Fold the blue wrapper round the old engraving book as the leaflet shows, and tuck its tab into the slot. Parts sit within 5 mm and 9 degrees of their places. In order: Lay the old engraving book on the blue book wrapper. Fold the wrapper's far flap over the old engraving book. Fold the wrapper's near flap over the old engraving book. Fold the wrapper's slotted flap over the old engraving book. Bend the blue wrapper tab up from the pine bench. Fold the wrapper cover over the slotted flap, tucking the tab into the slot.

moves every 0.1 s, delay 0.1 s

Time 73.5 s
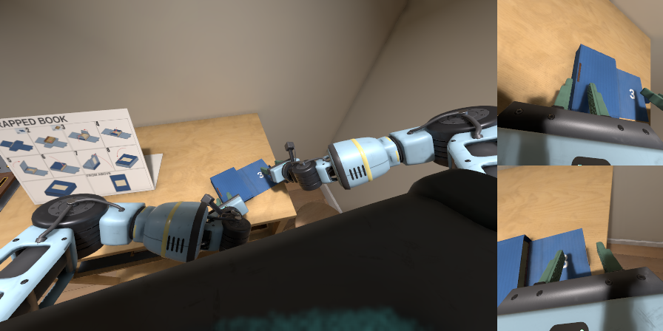C552 R516635354458564564586505551060e602556310 L475634316476562575585476547030e413580275

hold
hold
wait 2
R499501501
hold
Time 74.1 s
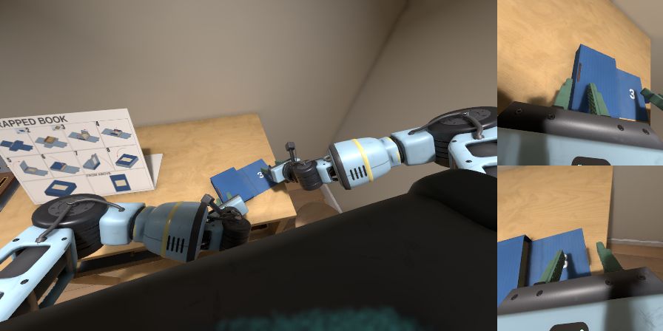C552 R516635354458564564586505551060e602556310 L475634316477562575585475547030e413580275

hold
hold
R503502489499500501500
R505504478498500503500
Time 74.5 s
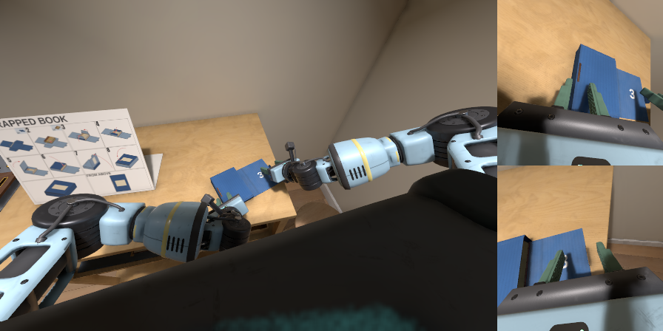C552 R516636354458564564586505551060e602557310 L475634316477562575585475547030e413580275

R505506477498500504500
R503507482
R501508489499500501500
R498507495
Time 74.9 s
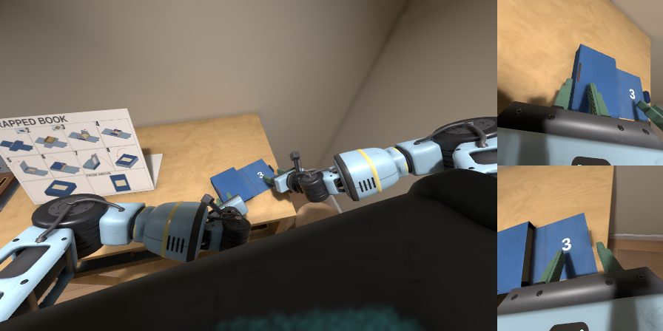C552 R518638345456564563586510550060e606560307 L475634316477562575585475547030e413580275

R497504498
R496502498
R495502498
R495502498
